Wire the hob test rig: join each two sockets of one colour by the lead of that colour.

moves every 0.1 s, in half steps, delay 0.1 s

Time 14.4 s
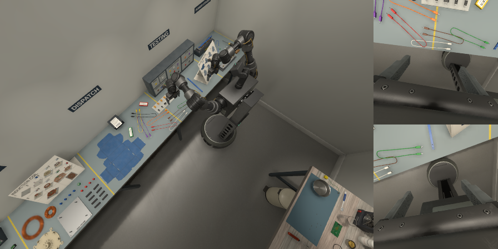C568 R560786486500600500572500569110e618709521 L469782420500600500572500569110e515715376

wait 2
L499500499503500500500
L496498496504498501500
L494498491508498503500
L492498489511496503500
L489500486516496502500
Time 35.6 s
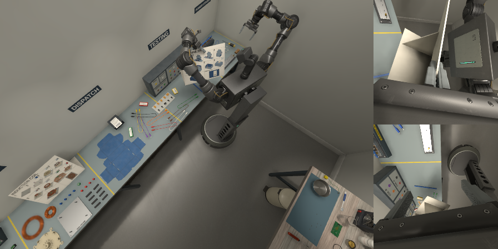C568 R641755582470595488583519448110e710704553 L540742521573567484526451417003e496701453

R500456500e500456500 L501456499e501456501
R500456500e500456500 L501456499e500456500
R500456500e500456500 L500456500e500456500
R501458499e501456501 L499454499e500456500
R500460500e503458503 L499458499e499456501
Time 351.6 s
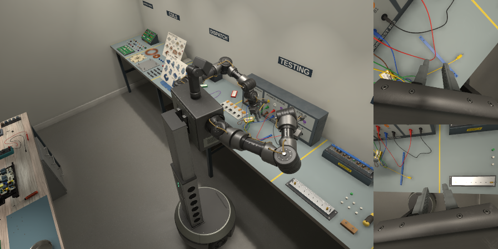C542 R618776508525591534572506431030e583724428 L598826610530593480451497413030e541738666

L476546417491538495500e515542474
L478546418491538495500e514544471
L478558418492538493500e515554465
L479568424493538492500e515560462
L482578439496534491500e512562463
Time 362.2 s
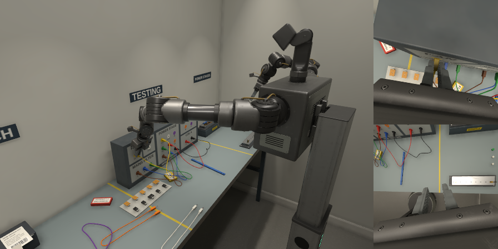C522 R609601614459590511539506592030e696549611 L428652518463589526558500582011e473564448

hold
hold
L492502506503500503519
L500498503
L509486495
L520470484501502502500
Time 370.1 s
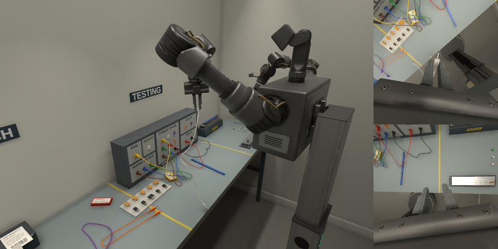C522 R608602614459591511539506592030e696549611 L514577499505600507600495505011e493506431

L545416559497470513500e597420555
L556420565502476512500e594432558
L561428574503480510500e583450564
L558434581508480509500e578464568
L550444590509476508500e578474573
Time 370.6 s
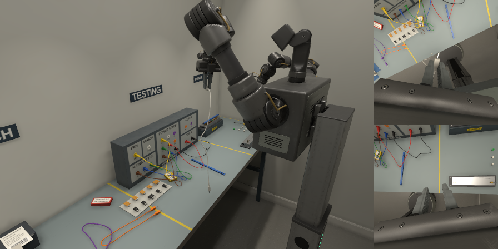C522 R609602614459591511539506592030e696549611 L526557515493600506596505527011e515487446

L544454601511474507500e578484581
L540470609512478506500e573494587
L541482614514482504500e568504587
L542490618515486503500
L543494617518490500500
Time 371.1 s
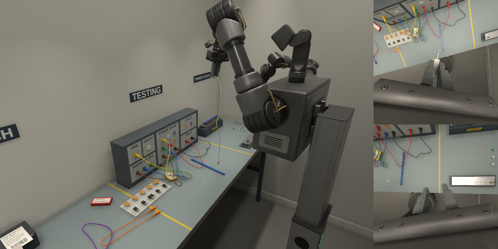C522 R608602614459591511539506592030e696550611 L537548541486598513589507545011e535484466

L545496618523494497500
L545498618526498491500
L542512612525500483500
L542534605521502475500
L533560584511502473500
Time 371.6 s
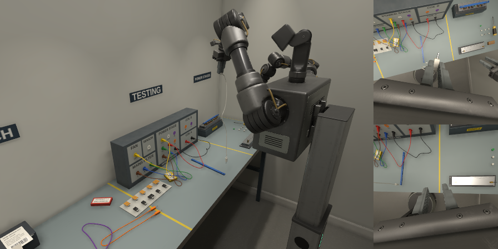C522 R609602614459590511539506592030e696550611 L549549570492595530587492549011e543491485

L519580555501504473500e447570556
L506580526495502478500
L498566507493502485500
L497546497494502492500
L499532493493500495500
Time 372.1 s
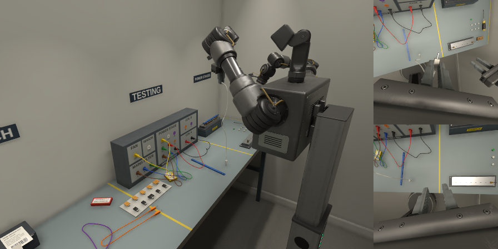C522 R608602614459591511539506592030e696550611 L552566580510595529585477548011e534505497

L499530493495500497500
L495528494493500498500
L490534490492500499500
L484540487489498499500
L475556476484498500500
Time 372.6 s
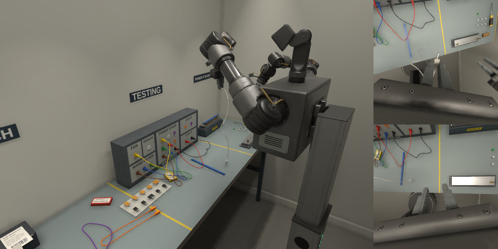C522 R608602614459591511539506592030e696550611 L551574578512597523584478549011e531510499

L464574465478496502500
L453586455474494506500
L444592447472494507500e482532512
L439592441474494506500e472532507
L437590438475494505500
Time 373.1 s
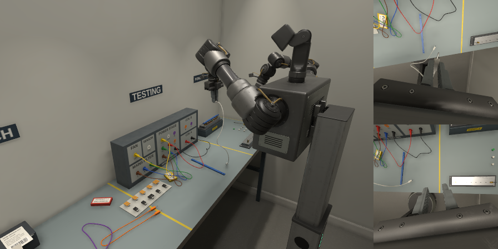C522 R608602614459591511539506592030e696550611 L541594569508600504582491556011e526517502

L437590438480494504500
L436590441484494503500
L436588446490496503500
L432590455495496504500e440548480
L429590470506494508500e439548475
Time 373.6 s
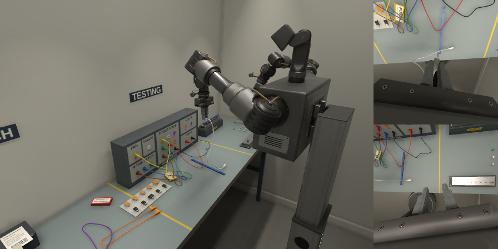C522 R608602614459591511539506592030e696550611 L525616554506599491580501560011e514528501

L423590488516492513500e440548471
L422582509524490517500e446554475
L426568529528488521500e456558481
L432554543530486524500e470556491
L438540548529484526500e479554496
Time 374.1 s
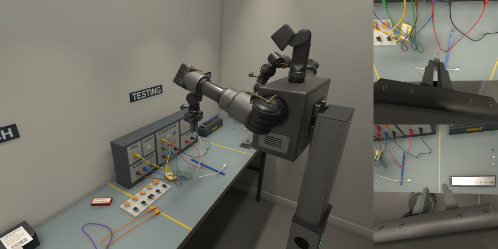C522 R608602614459591511539506592030e696550611 L506636555493600506575501567011e501541495

L446528544526482525500e483548495
L453520538525482524500e487546497
L455518534522480524500e494552505
L456520531519480520500
L454528532514484517500e506550513
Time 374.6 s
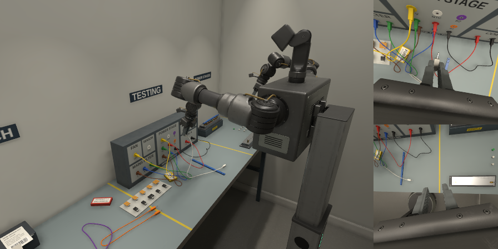C522 R608602614459590511539506592030e696550611 L493643565471593523563501578011e497554495

L454536535510490512500e507556512
L458540531e503566507
L463536525503498503500e505552506
L474526516
L488512507
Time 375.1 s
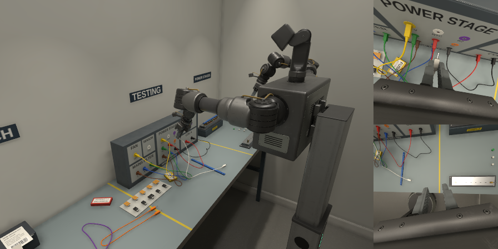C522 R608602614459591511539506592030e696549611 L483652572463589526558500582011e498568498

hold
L502498499
hold
hold
L487500503
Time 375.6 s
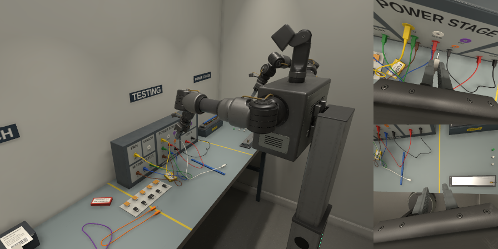C522 R608602614459591511539506592030e696550611 L482653572463589526558500582011e499569498

L475500507
L468500511
L469500512
L474500513
L479500512
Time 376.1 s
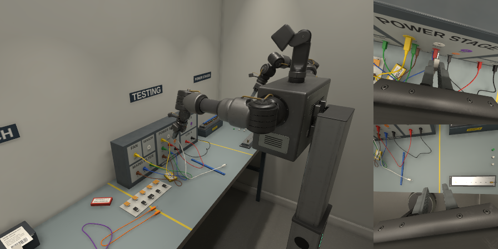C522 R608602614459591511539506592030e696550611 L476653575463589526558500582011e500570499

L485500510
L488498507
L489500506
L488500507
L489500506
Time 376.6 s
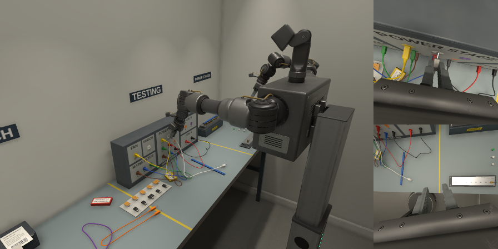C522 R608602614459591511539506592030e696550611 L473653577463589526558500582011e502571501

hold
hold
hold
hold
hold
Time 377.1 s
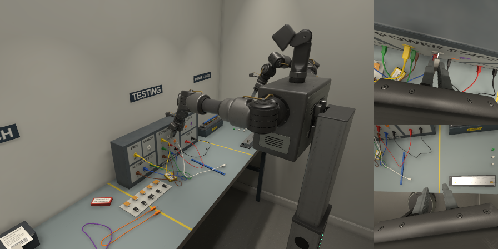C522 R609601614459590511539506592030e696550611 L473653577464590525558500581011e503571502

L482500512503500503500
L474500519504500505500
L466500522506500508500
L460500527
hold
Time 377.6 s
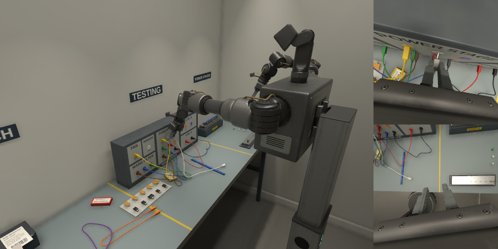C522 R610601613458590511539506592030e696550611 L473653577463590525558501581011e505572503

hold
L470500520507498505500
L479498512504498502500
L485498510
L488498507
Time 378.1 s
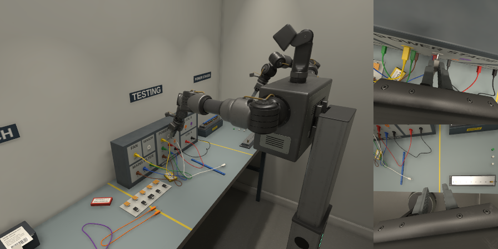C522 R609601613459590511539506592030e696550611 L473653577465590525558500582011e505572503

hold
L486498509
L480498514504500505500
L473498517505500506500
L468498521
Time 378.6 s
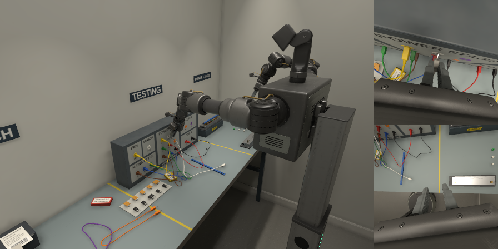C522 R609601613459590511539506592030e696550611 L473653577464590525558500582011e504572503

L466498522506500508500
L465498523
hold
hold
L482500512507498505510
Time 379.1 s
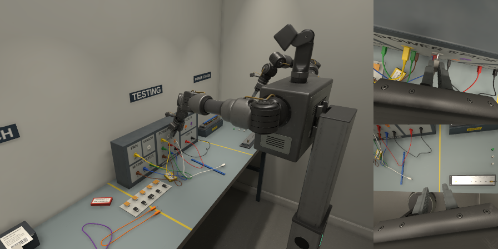C522 R610601613459590511539506592030e696550611 L473653577464590525558501581011e505573503

L497500503507498505506
L507502497e474488477
L521510485503502503500e478490479
L525504477
L529504476
